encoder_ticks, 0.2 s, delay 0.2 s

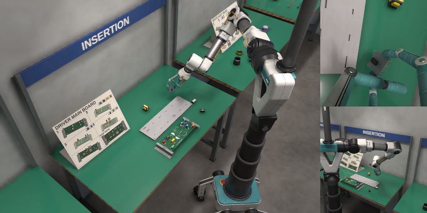R joints 18 90 -70 119 21 -38 129, 428 -498 120, 44 -11 -89, 44 -84 31, 59, tips 0 53 154, 25 12 203, -24 12 203. Torso joints 525. Base. Camera 579 1031 1513, -3 -70 -71, -100 4 0
2257,3067,1257,3403,2285,1616,3519,59,0,53,154,25,12,203,-24,12,203,525,0,0,2048

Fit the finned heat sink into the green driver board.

2299,2850,1169,3503,2052,1201,3544,44,0,53,154,17,10,201,-16,10,201,526,0,0,2048
